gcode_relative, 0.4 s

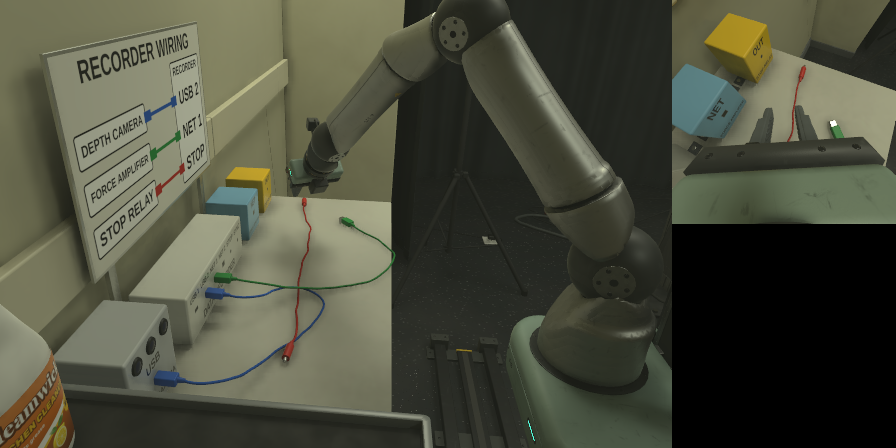R 544 -424 100, 34 -62 -71, -87 -49 1, 31. Base. Camera 367 643 537, 9 -90 -44, -99 -10 2

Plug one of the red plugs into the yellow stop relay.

G91 G1 X12.3 Y-75.0 Z-14.0 A-0.4 B-0.5 C-13.6 S30.7
